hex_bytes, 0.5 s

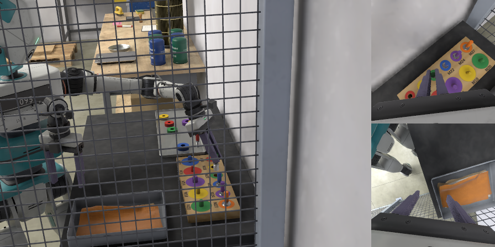R -413 768 1348, 0 100 0, 94 0 -33, 90. L 75 803 1531, 38 91 -19, -45 0 -89, 14. Base. Camera 1756, -2 40 92, 100 5 0

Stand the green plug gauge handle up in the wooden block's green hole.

8008008008008008004C87BC8038AC800800800FFE800800800
